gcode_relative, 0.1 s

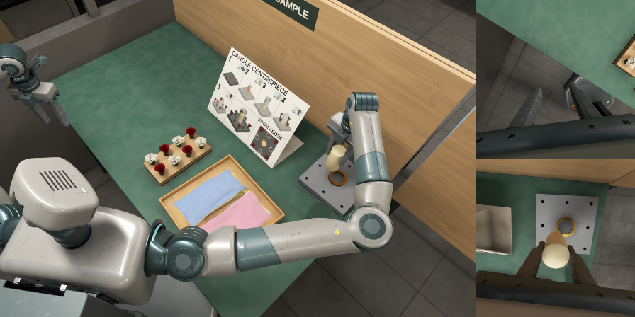R 499 -645 181, 0 0 -100, -69 -72 0, 49. L 468 326 239, 0 0 -100, -1 -100 0, 61. Base. Camera -130 -382 1078, 54 7 -84, 14 -99 1

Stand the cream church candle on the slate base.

T1 G91 G1 X0.8 Y-7.0 Z-4.2 A0.0 B0.0 C0.0 S39.3
